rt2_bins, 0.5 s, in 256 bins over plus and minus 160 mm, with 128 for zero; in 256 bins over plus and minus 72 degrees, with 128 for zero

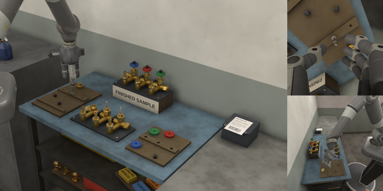R 394 401 112, 0 13 -99, -3 99 13, 38, tips 0 -31 176, 30 29 178, 0 30 178, -30 29 177. Base. Camera 324 -1283 917, 22 85 -48, 97 -24 2

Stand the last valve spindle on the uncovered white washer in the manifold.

0 127 131 122 128 128 129 195 128 130 128 128 127 128 128 126 128 128 127 128 128 128 128
